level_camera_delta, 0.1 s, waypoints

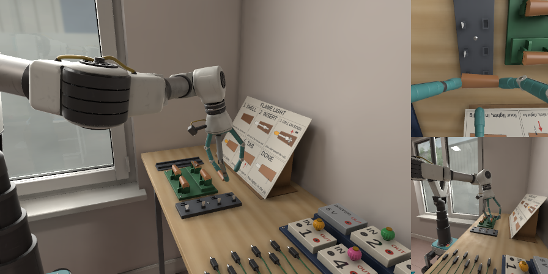R 72 385 778, 20 98 7, 17 -10 98, 53, tips 0 -35 199, 30 19 200, -24 14 198. Base. Camera 492, 0 33 95, 100 0 0

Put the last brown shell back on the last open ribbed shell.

R454499591500502500485t500504499i496494499m500500500 B500500500
